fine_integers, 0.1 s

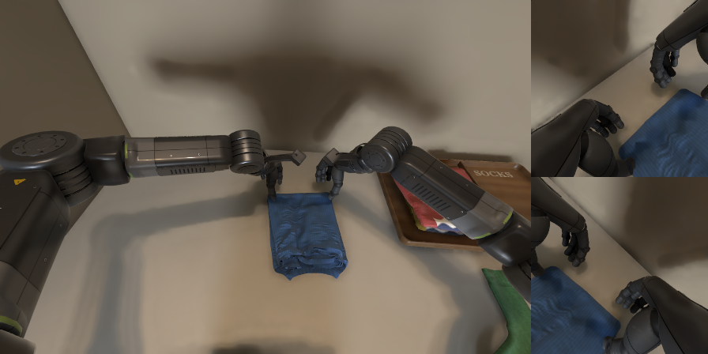R 556 -116 848, -12 13 -98, 94 34 -7, 53, tips 15 14 124, 21 81 125, 4 82 125, -12 80 122, -28 83 109. L 543 25 843, -10 -16 -98, -99 12 8, 46, tips 15 -16 124, 21 -78 125, 4 -78 125, -13 -78 122, -28 -80 109. Base. Head 6 41. Camera 120 8 1331, 69 7 -72, 10 -100 -1
55557,-11593,84819,-17095,-24243,-531,5258,1516,1370,12431,2090,8100,12531,389,8156,12523,-1239,8025,12162,-2769,8327,10948,54254,2495,84316,19686,-22104,855,4641,1525,-1620,12449,2116,-7755,12533,386,-7767,12522,-1266,-7793,12163,-2751,-7987,10943,0,0,0,981,7221

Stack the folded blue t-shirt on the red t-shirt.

56270,-11961,83696,-16807,-24277,-516,4858,1516,1470,12432,2090,8000,12531,389,8050,12520,-1239,7925,12162,-2769,8327,10848,54175,2137,83398,19709,-22035,815,4630,1516,-1645,12449,2119,-7735,12531,382,-7805,12524,-1272,-7849,12158,-2749,-8049,10947,3,4,0,999,7226
